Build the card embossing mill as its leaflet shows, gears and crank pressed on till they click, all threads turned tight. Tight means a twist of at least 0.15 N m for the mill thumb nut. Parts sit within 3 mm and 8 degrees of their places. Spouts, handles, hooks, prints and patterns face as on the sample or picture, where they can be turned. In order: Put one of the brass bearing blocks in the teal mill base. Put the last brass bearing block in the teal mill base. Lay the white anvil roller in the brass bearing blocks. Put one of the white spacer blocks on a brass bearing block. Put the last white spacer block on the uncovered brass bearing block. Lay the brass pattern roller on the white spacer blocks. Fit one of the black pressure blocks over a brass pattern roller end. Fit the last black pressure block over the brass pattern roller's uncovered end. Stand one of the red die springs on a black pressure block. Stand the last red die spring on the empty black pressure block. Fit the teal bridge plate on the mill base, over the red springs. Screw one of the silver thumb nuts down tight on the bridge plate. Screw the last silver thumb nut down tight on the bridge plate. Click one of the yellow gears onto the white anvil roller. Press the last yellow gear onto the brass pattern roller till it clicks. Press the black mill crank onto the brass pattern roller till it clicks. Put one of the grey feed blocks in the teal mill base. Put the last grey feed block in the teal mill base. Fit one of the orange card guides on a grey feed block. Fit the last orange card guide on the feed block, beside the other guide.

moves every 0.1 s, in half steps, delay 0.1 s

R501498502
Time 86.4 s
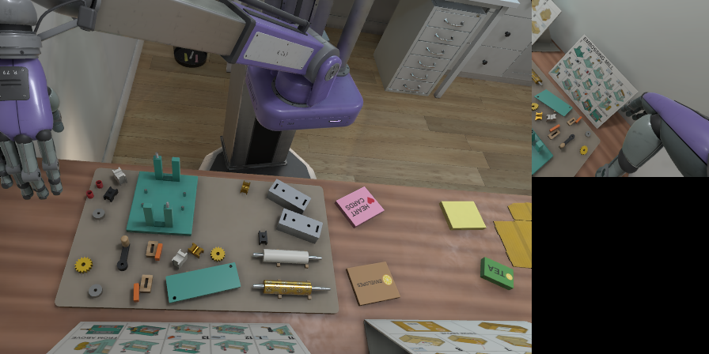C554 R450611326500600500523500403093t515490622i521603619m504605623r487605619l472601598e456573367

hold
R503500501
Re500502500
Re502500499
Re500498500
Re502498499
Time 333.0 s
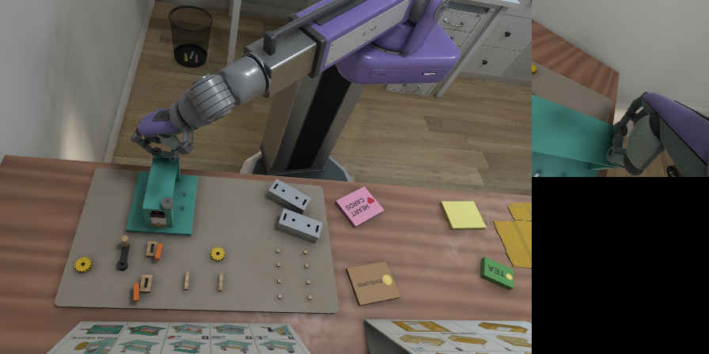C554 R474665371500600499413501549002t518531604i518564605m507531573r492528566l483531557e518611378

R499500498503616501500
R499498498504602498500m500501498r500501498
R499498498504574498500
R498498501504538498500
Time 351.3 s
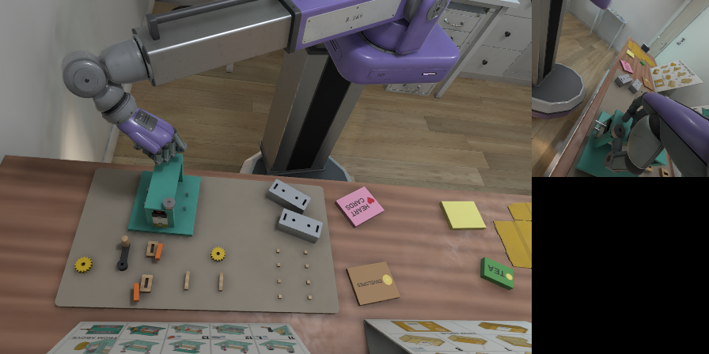C554 R475665371500600500599500484014t517525604i517571605m506536586r491532578l482532570e469612383

Rt500499500i500499500m500500501r500499500l500500501
R503498501t500503499i500496499m500499499r500499498l501500499
Rt500499501i500501501m500501501r500500501l500500501
Ri500499500
R502500499500504500500t500503500i500496500
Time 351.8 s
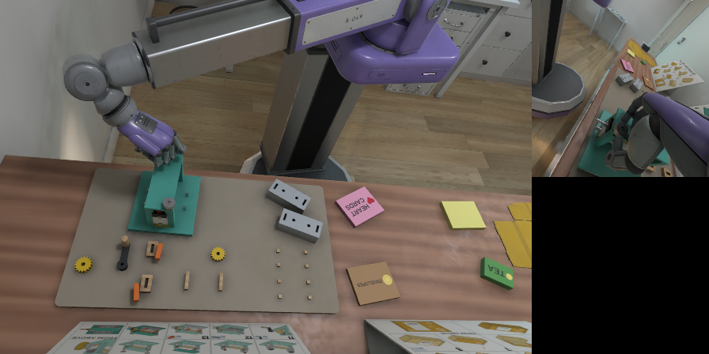C554 R475665371500600500599500484011t517526604i517569605m506536586r491531578l482532570e469612383

R502500499500510500500t500505500
R501498502498520501500i500495500
R501498502498532501500i500501500
R501498502500554500500t500499499i500498499r500500499
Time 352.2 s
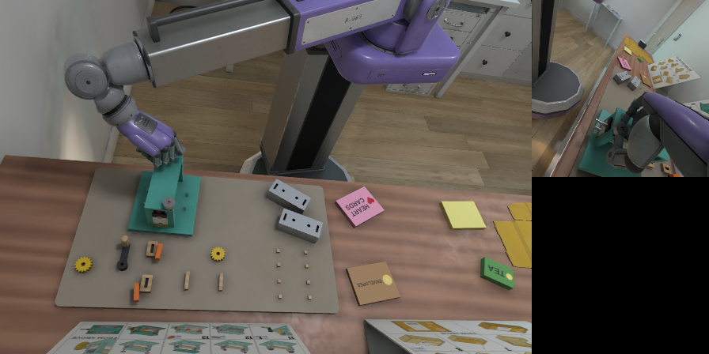C554 R475666370500600500597500477007t517530604i518566605m506537586r491531578l482532570e469612385

R500500500500574500500t501501499i501495498m500499498r500500497l501500498
R501498502500598500500t501504498i501492497m500498496r500499496l502499496
R499498503500614500500t501505498m500498496r500499496
R500498504498620501500t500506498i501492497m500498496r500499496l502500496
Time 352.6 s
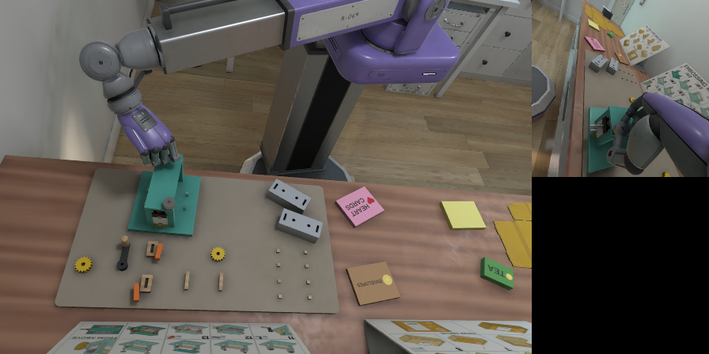C554 R475666371500600501567500425004t518530603i518564604m507535584r491531576l482531568e478612401

R502498504499622503500t500507498m500498496r500499496l502500496
R502498504499622503500m500499496r500499496
R502498504499622503500m500499496r500499496l501499496
R502500504499620503500t501506497m500499496r500499496l500499496
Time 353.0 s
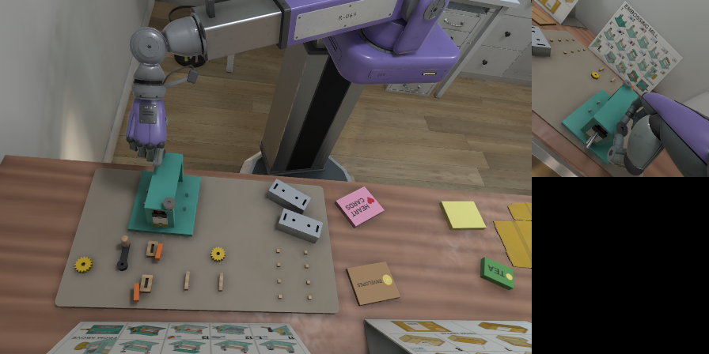C554 R475666371501600501486501401003t517531604i518564605m507533579r492530572l484531563e500612409

R504500503501618502500m500499496r500499496
R504498503501612502500m500499496r500499496l500500497
R503498501499606503500m500499496r500499496
R504498500500604504500
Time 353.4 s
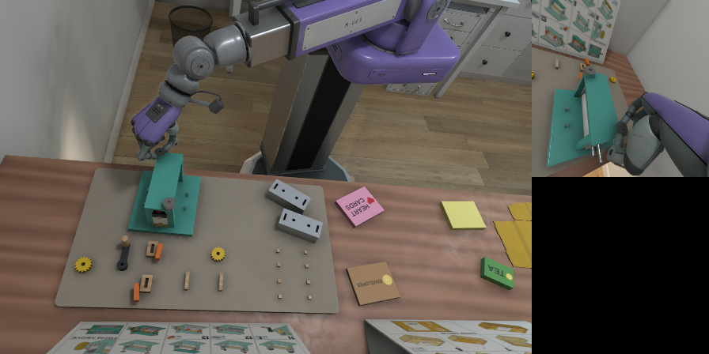C554 R475666372502600500418502442002t518531604i518564605m507532574r492528568l483530558e517611402

R504498500502610504500m500500497r500500497l500501499
R502498499503612501500
R502498499503618501500
R502498499503624501500m500500498r500501498
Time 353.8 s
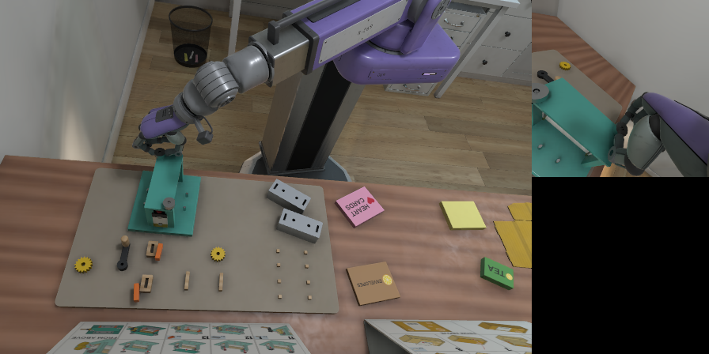C554 R476666372501600499401502516002t516531604i518564605m507532571r492528565l483531557e522611385

R500500500500494500500
R500500500500444500500
hold
hold
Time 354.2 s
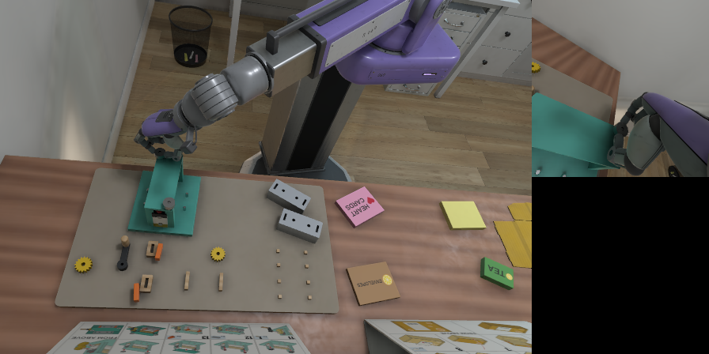C554 R476666372502600498403502525002t518531604i518564605m507532570r492529565l483531556e522611385

hold
R501498502485498505500i501493497r500500498
R501500502468496511500t500503499i500497499r500500499
R500500504453494514500t501500500i500501500r500500501
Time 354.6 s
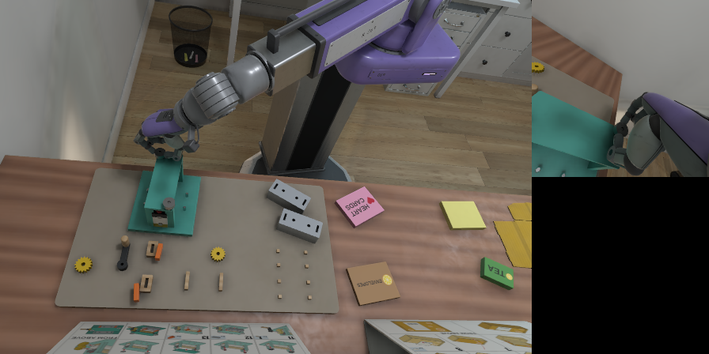C554 R476666371499600491403501523002t518531604i518564605m507532570r492529564l483531556e524612390

R499502503447494514500t500499500r500500501
R499500503448494512500i500501500
R500500504458494509500t499498500i500501500r500500499
R499498503474496506500t499497500i499502500r500500499
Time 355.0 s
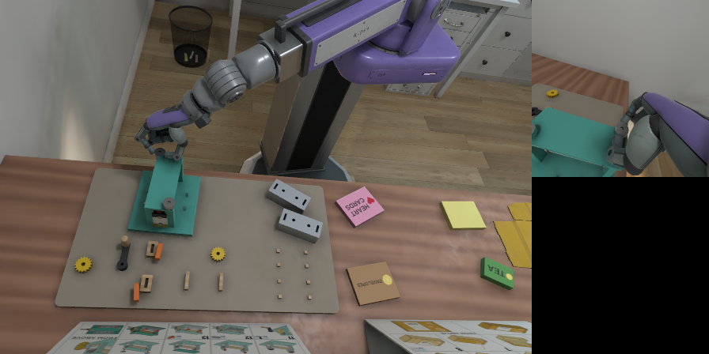C554 R475666370493592461402500520004t518530604i518565605m507532570r492529565l483531557e527616402

R501500502t498494500i499505500m500500503r500500501l500500502
Rt499496499m500502509r500500505l500500507
Rt500498500m500501511r499502509l500500506
Rt500503500i500497500m499504514r499503511l499501512
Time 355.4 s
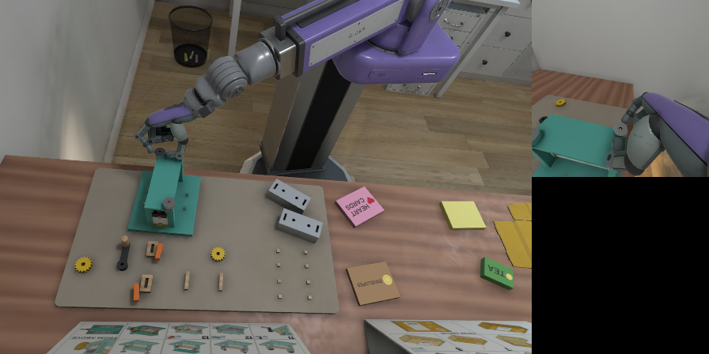C554 R475666371491587451402500518012t517524604i517570605m507533575r492529568l483531560e528618407

Rt501505500i501495500
hold
Rt501504500i501495499r500500501
Rt500502500i500495499
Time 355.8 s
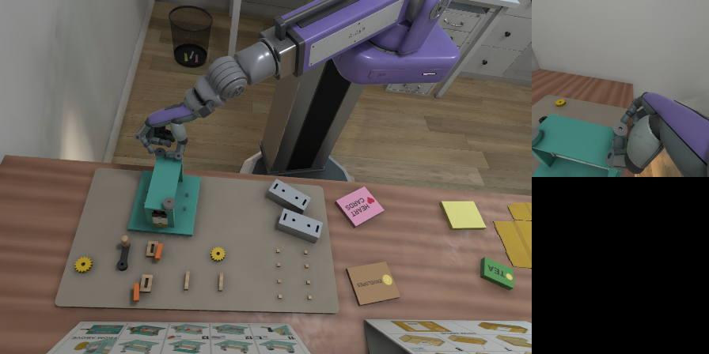C554 R475666371491587451402500518007t518528604i518566605m506536586r491532578l482532570e528618407

Rt500497500i501495499
Rt500502498i501496498
Rt501513494i503487492m500499497r500499496l501500498
Rt502523489i504479485m501498496l502499496
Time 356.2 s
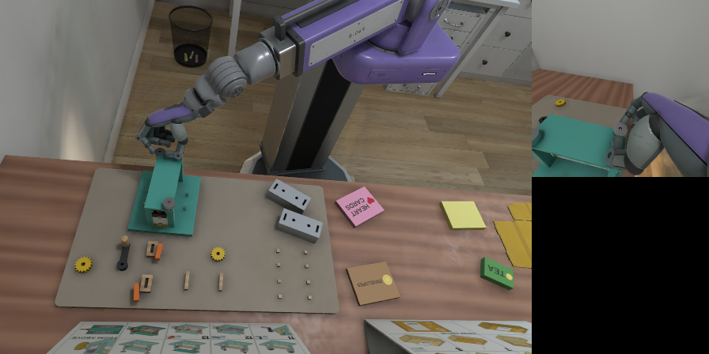C554 R475666371491587451402500518005t518529604i519563605m506536586r491531578l482532570e528618407

Rt503524487i505478483m501498496r500499496
R500498500500502500500t503525486i505476482m501498496r500499496l502500496
R502500499500512500500t503526485m500498496r500499496l502500496
R501500497501522502500m500499496r500499496
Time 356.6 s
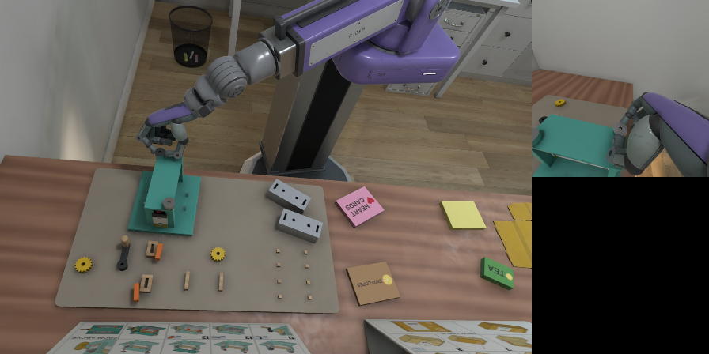C554 R475665371490587451402501521002t517530604i518562604m507533581r492530573l483531564e528618406

R501500497501528502500m500499496r500499496l501499496
R501502497501530502500i506476481m500499496r500499496l500499496
R500502500501530502500m500499496r500499496
R500502500501528502500m500499496r500499496l500500498
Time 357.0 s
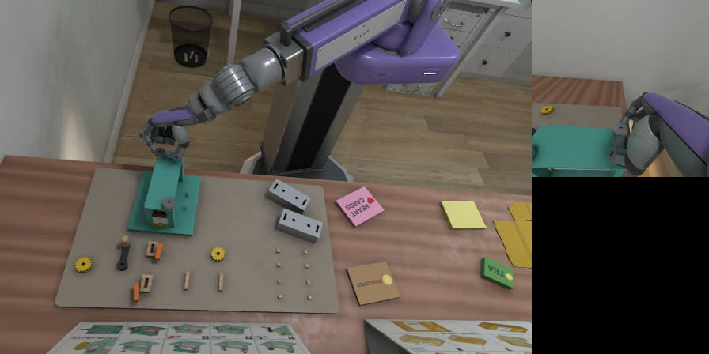C554 R475665370482587454407501537001t516531604i518563605m507532577r492529570l484530560e530618402

R500502500501522502500m500499496r500499496l500501498
R499502498501516502500
R500502500501512502500m500500497r500500497
R500500500500496500500
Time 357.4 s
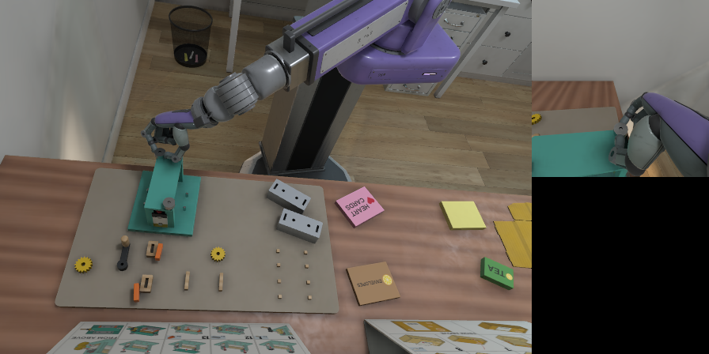C554 R475665370475587456413500549001t515531604i518563606m507531572r492528566l483531557e532618397

hold
Rm500501499r500501498
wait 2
R500500500t503515492i503484490r500500499
Rt500501499i500498499m500499500r500499500
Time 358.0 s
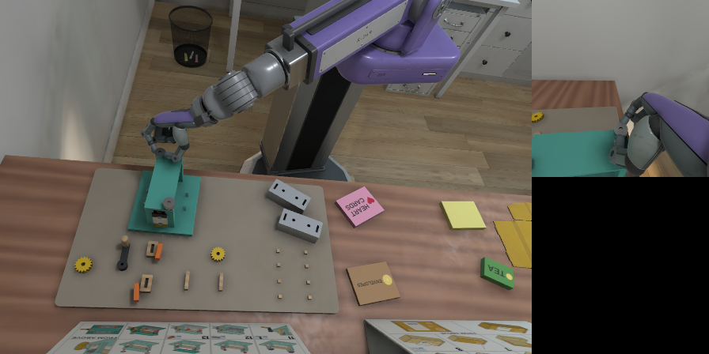C554 R475665371478587455411501546001t515531604i519563606m507532570r492529565l483531557e532618398

Rt500499500i499500500
Ri499501500
Rt500498500i499500500
Rt500498500i500501500
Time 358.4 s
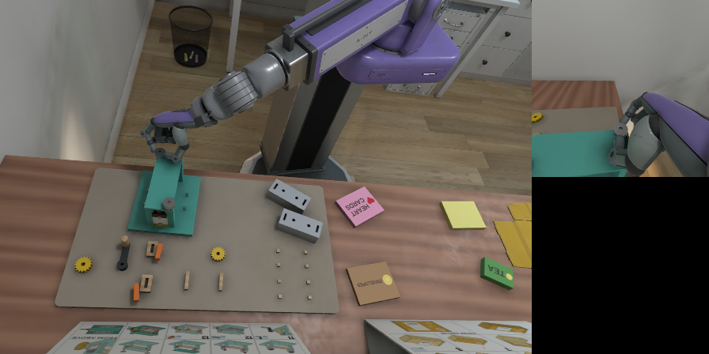C554 R475665371477587456411500546003t515530604i518565606m507531570r492528565l483531557e532618398

Rt499494502i499504500
Rt501493500i499507499m500502508r499501505l500500506
Rt501496499m500502509r499501506l500500505
Rt502500499i500502499m500502509r500500506l499501509
Rm499503509r500502506l500500504
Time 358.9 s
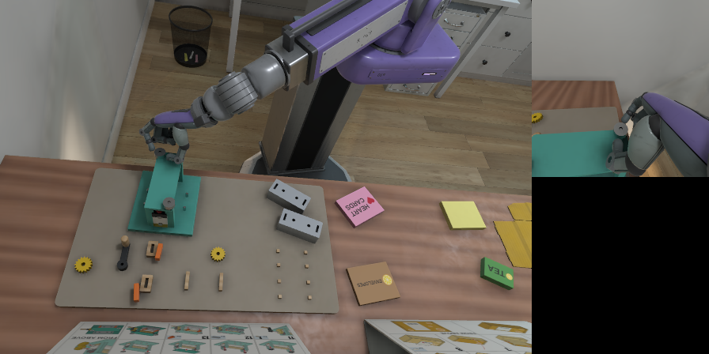C554 R475665370477587456411500547013t516524604i517571606m507533576r492529569l483531561e532618398

Rm499503508r500502505l500500503
Rr499502505l500501502
Rr499501503l500501506
hold
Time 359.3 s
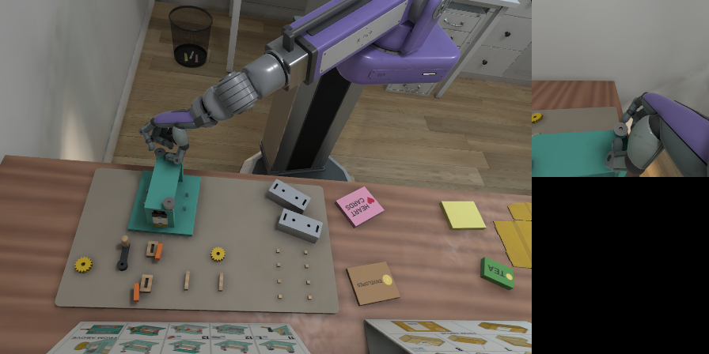C554 R475665370477587456411500547013t517525604i517571605m506536586r491531576l482532566e532618398

R504490498502500499500t500497500i499503500r500501501
R507472492505496497500t500494502i499506500
R517466476517490494500m500500501
R535478452532480487500t499496501
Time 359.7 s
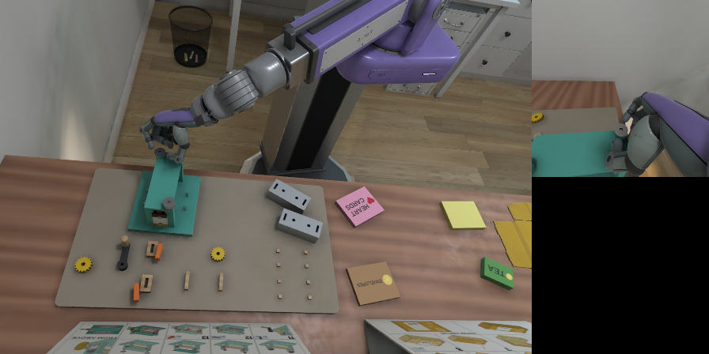C554 R476662369479588458411500545019t517522605i517575605m506536586r491532579l482532570e532613395

R549492430545474483500
R557496419551470482500
R559498419554468483500
R560498418555468485500
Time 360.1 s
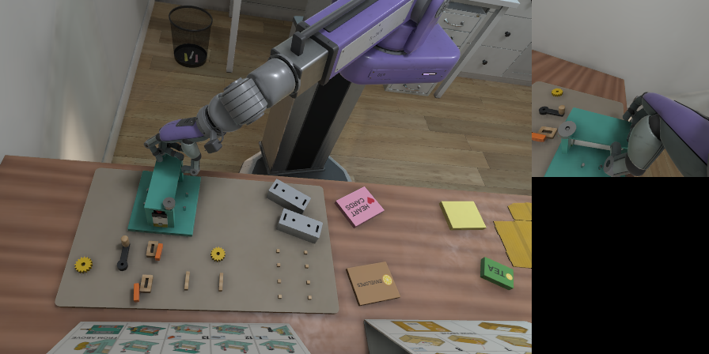C554 R487660356495599486404499528022t516519606i516577605m506536587r491532579l482532570e534608375

R560500418555468489500
R560500418556468493500
R562502417557468495500
R563506419555468498500
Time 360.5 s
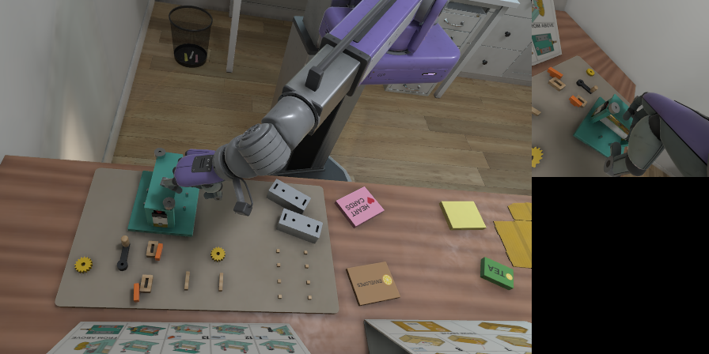C554 R499661341500597526400499504022t516519606i516577605m506536587r491532579l482532570e542609348

R558524428549472501500
R545562445538478502500
R528594466526486499500
R512606488511494499500
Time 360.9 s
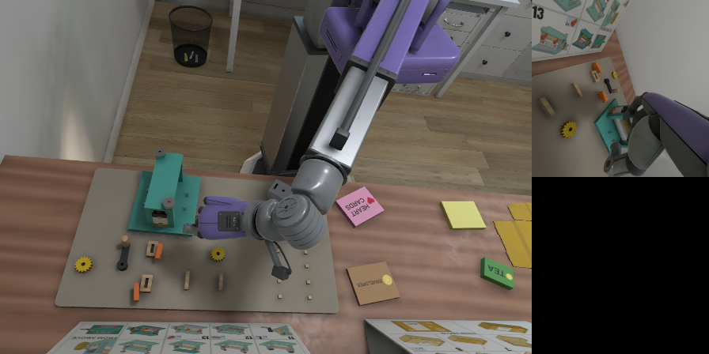C554 R510669328492583555401500486022t516519606i516577605m506536587r491532579l482532570e551623329

R504596498
R501574502
R499544503
R499520503
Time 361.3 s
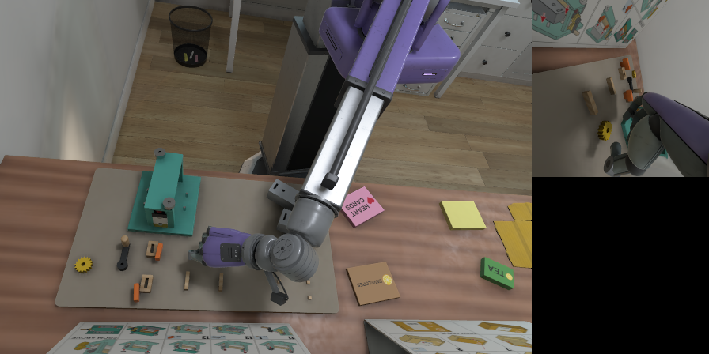C554 R511687327491581557401501484022t516519606i516577605m506536587r491532579l482532570e552637328

hold
hold
hold
R500498500
R501498502
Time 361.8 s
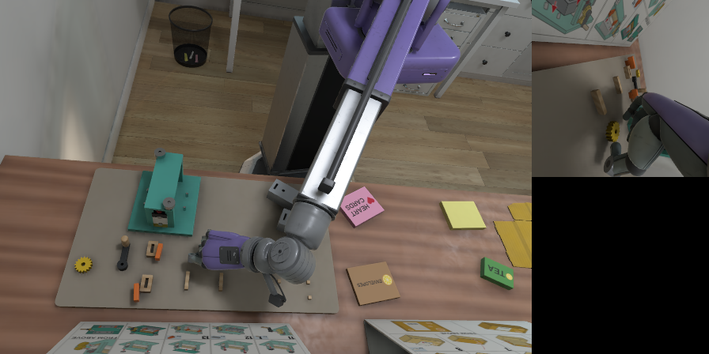C554 R511688327492582557401501484022t516519606i516577605m506536587r491532579l482532570e552638328

R504502503
R504504505499498498500
R504506505
R502506504
R501508502
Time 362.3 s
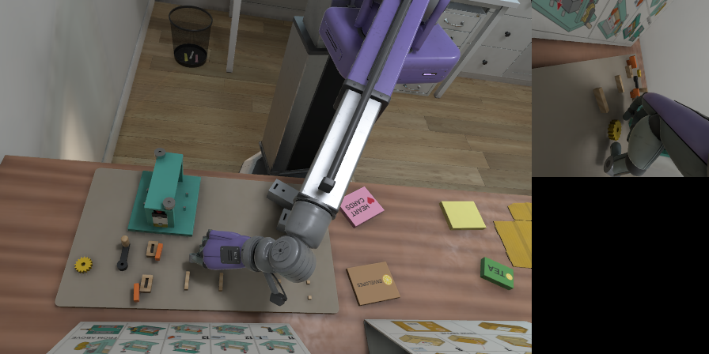C554 R511690328492582557401501484022t516519606i516577605m506536587r491532579l482532570e552639329

R500508500
R500510500
R500508500
R501498502
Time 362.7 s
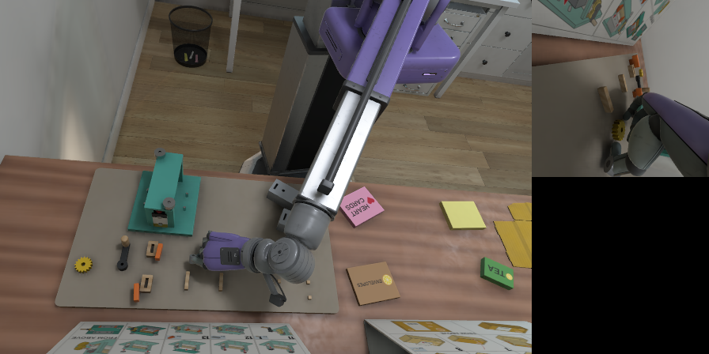C554 R511691328492582557401501484022t516519606i516577605m506536587r491532579l482532570e552640329

Rt501500500
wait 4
Rt500501500i500498500
Rt500504498i500495500
hold
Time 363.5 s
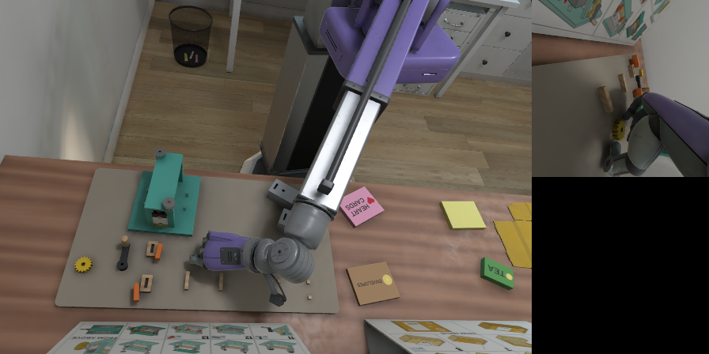C554 R511691328492582557401501484022t517519606i516576605m506536587r491532579l482532570e552640329

Rt501504499i501495500
Rt501505500i501495500
Ri501495500
Ri500495500
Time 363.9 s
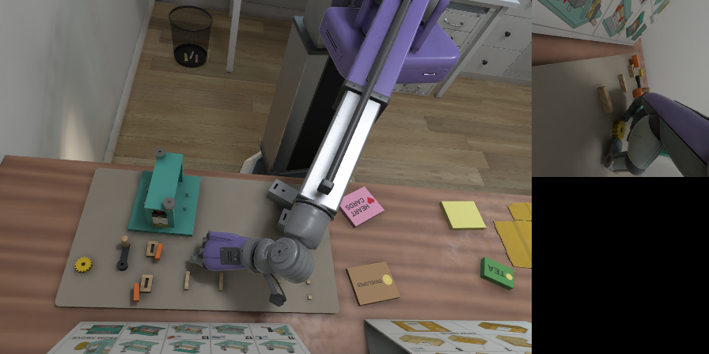C554 R511691328492582557401501484015t517524604i517572606m506536587r491532579l482532570e552640329

Ri501495499
Rt500502499i501495499
Ri501495499
Rt500500499i500497499
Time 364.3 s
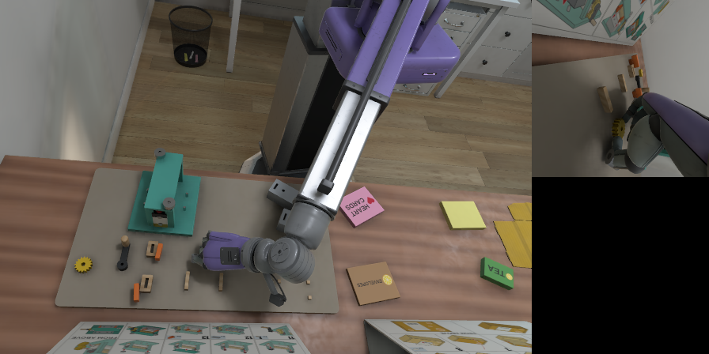C554 R511691328492582557401501484010t517527604i518569606m506536587r491532579l482532570e552640329

Rt500504498i501493497m500499497r500499496l501500498
Rt501509496i502489494m500498496l501499496
Rt501511496i502488494m500498496r500499496l502499496
Rt501509498i502491497m500498496r500499496l502499496
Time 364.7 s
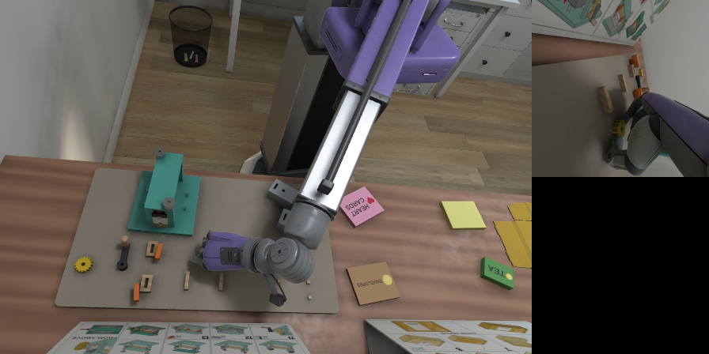C554 R511691328492582557401501484008t518528603i518566604m506535584r491531576l483531567e552640329

Rt500505499i500496499m500498496r500499496l502500496
Rm500499496r500499496l501499496
Rm501499496r500499496l501499496
Ri501495498m501499496r500499496l500499497
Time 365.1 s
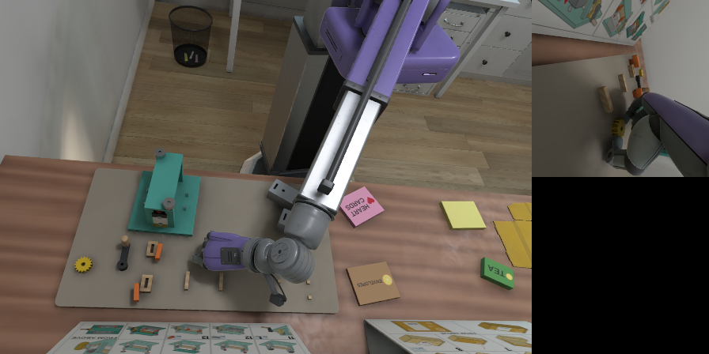C554 R511691328492582557401501484006t517528604i518567605m506533579r492530572l484530562e552640329

Rm500499496r500499496
Rm500499496r500499496l500500498
hold
R499500503m500500497r500500496l500501499
hold
Rt501506498i501494498m500501498r500500496l500501499
Rt501507497i501493497m500501498
Rt501508497i501492497m500501498r500500497
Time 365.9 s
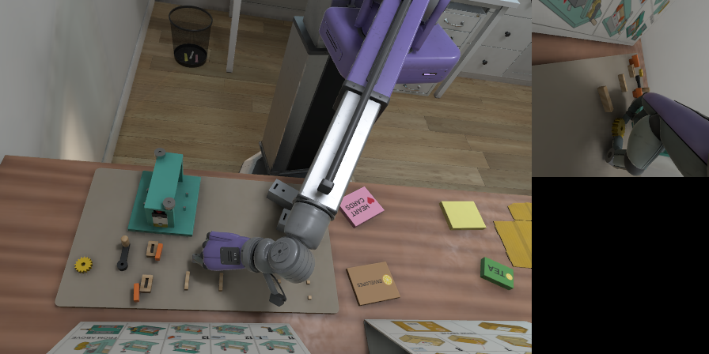C554 R511691328492582557401501484006t518528604i518566605m507532572r492529566l483531557e552640329

R499488503t501510496i502490496r500500497
R499464503t501509497i502491497m500500499
R500434500t500505498i501495498m500500499
R500404500
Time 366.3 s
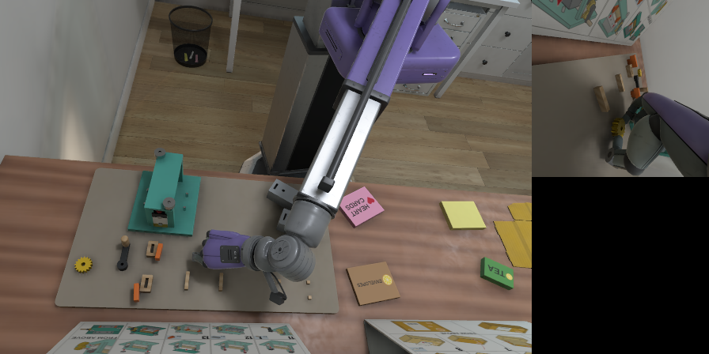C554 R511686328492582557401501483006t518528604i518566605m507533570r492528564l483531556e552634330

R495386509494500496500i500495498
R488382526479500488500
R479400543464500480500t500507497i501493497
R470424559452498474500t501508496i502491496
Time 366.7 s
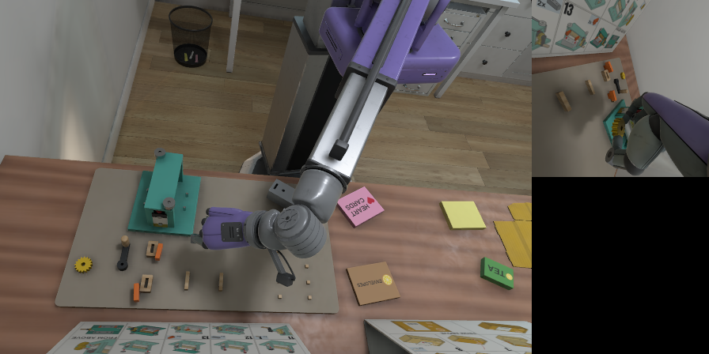C554 R510667330495586551401504483006t518528604i518567605m507533570r492528564l483531556e550617335

R466446567444498471500t501509496i502490496
R463458571440498473500t501510496i502489495
R462466574439500474500t500509497i501490496
R458474580437502475500t500510496i502489495
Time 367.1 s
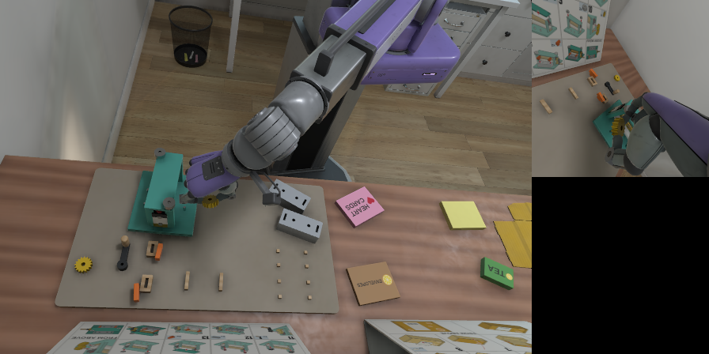C554 R503654343515598510404517477006t518528604i518566605m507533570r492528564l483531556e535598372

R455484582437506479500t500512495i502488494
R449494584436510482500
R447508583438516486500t500508496i501492496
R446520581439524489500t500509496i501491496
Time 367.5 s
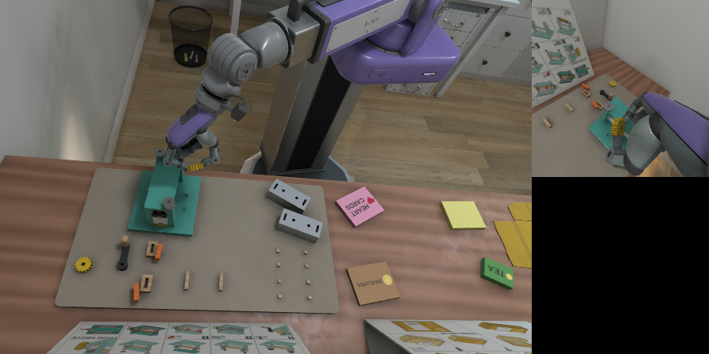C554 R494651358528590466406519473006t518528604i518566605m507533570r492528564l483531556e524602404

R451534583444532489500t500508496i501492496
R461548590448540485500t500505498i501495498
R474566585458540482500
R484588572468536484500
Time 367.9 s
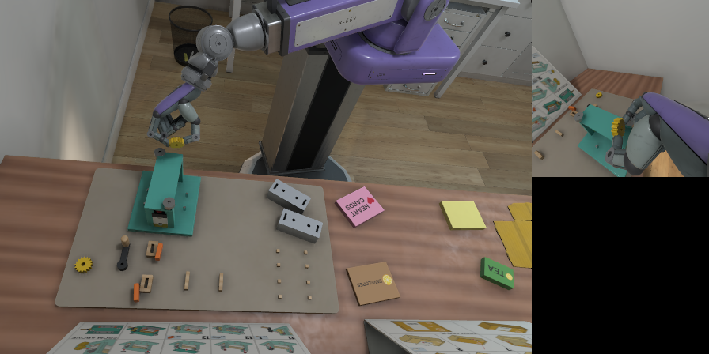C554 R484659375523566429403521488006t518528604i518567605m507533570r492528564l483531556e523619428

R491604551479526488500t500506497i501493497
R498610523492514493500t500508496i501491496
R501594497t501509496i502490496
R500558473t500510496i502489495
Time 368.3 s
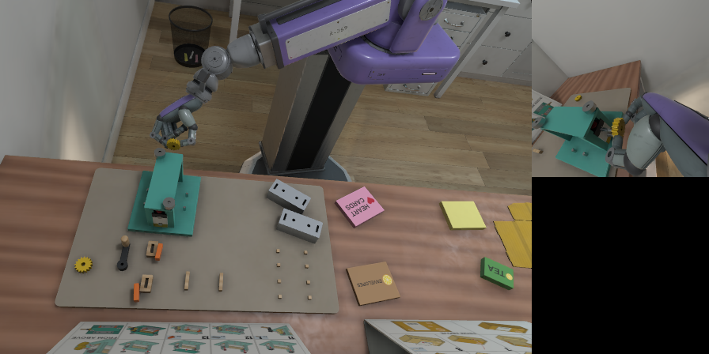C554 R482680383515555418404527500006t518529604i518567605m507533570r492528564l483531556e523639433

R500524469t500511495i502488494
R501506479t500510496i502490495
R502500495500500500500t500506497i501493497
R502498499t500504498i501495498
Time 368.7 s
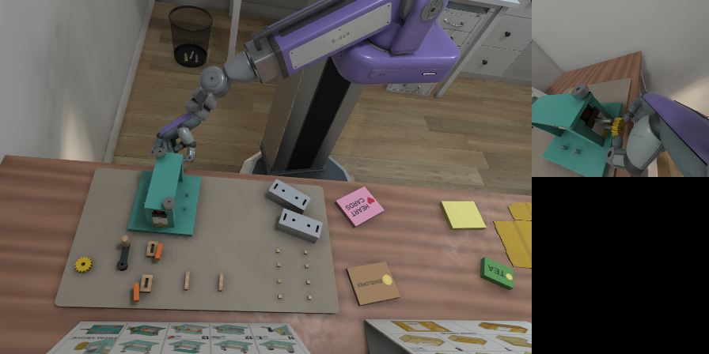C554 R481685379515555418404527501006t518529604i518566605m507533570r492528564l483531556e523641429

hold
hold
R502500495501498502500
R502500490499496503500
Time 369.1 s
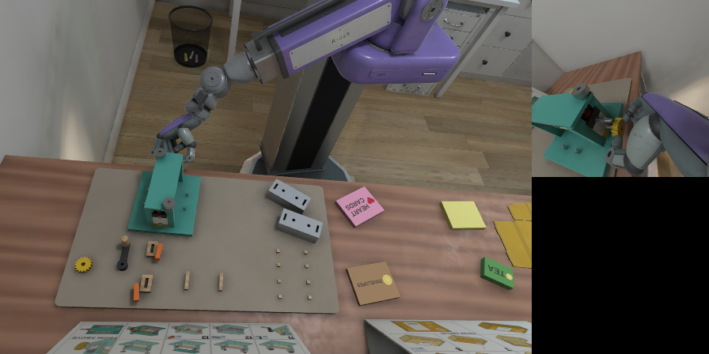C554 R482685379515555418404527500006t518529604i518567605m507533570r492528564l483531556e523641429

R503500488
R503498488
R501498488
R501498488
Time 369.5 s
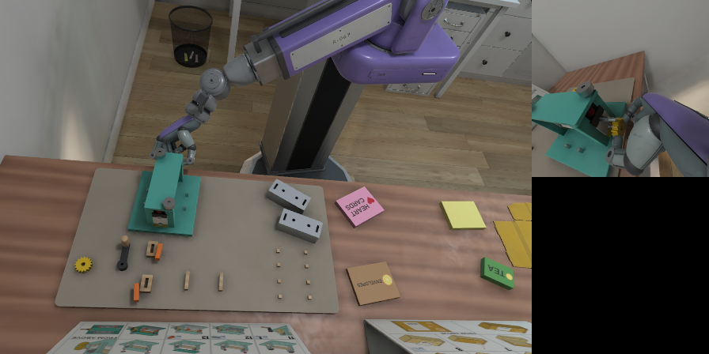C554 R482685377516555418404526499006t518529604i518567605m507533570r492528564l483531556e523642428

R501500488
R501500488t500505498i501493497
R502500499t501507498i502491497
Rt501508498
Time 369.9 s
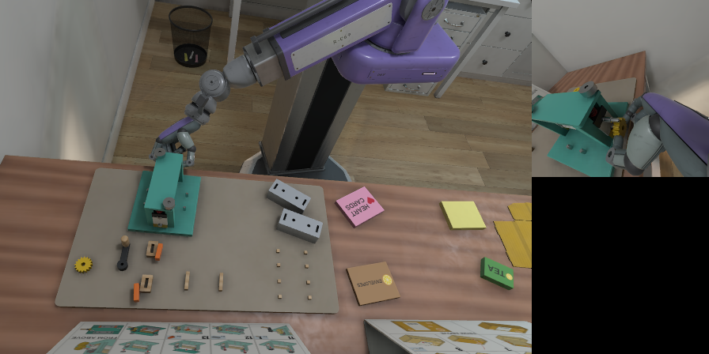C554 R482685376516555418403526499006t517529603i518567605m507533570r492528564l483531556e523642427

Rt501508497
Ri501491496
hold
hold
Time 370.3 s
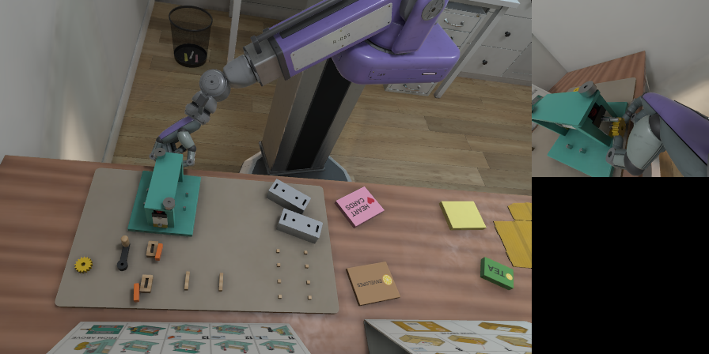C554 R482685376516555418404526499006t517529604i518567605m507533570r492528564l483531556e523642427

R500500500
R501500502t501510496i502489495
R501500502t501511496i502488495
Rt500508497i501492497
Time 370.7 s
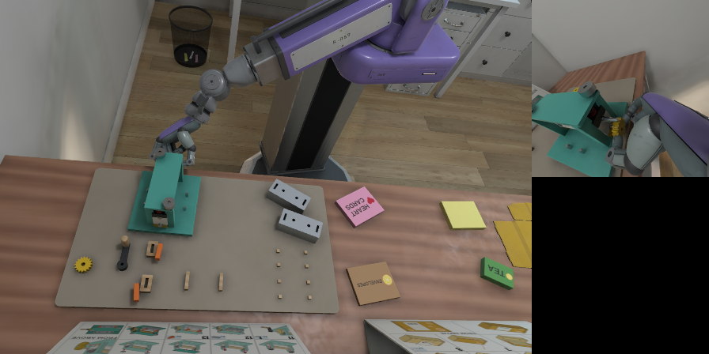C554 R482685376516555418404526499006t518529604i518566605m507533570r492528564l483531556e523642428

Rt500504498i500495499
hold
Ri501495498
R501498497
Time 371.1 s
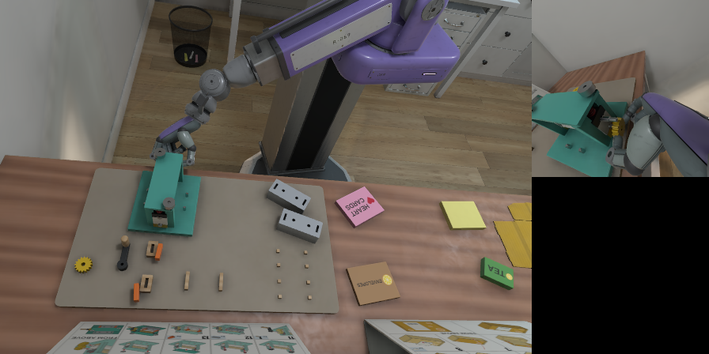C554 R482685376516555418404526499006t518529604i517567606m507533570r492528564l483531556e522642428

R499498494499498498500
R499500489
R500500487i501493497
R501500484t501506498i501492497
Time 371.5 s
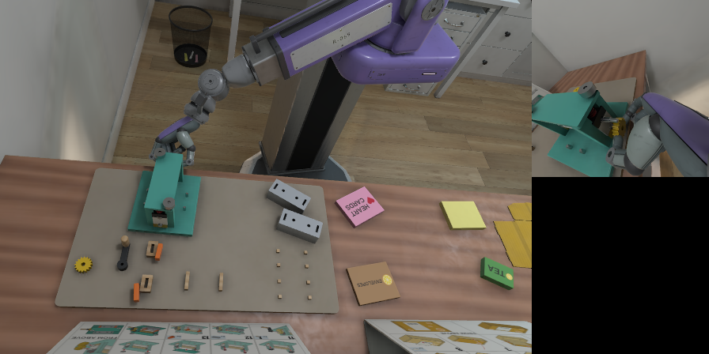C554 R482685376517554418404527498006t517529603i518567605m507533570r492528564l483531556e522642427

R502500499t502507498i502491497
Rt502508498
hold
hold
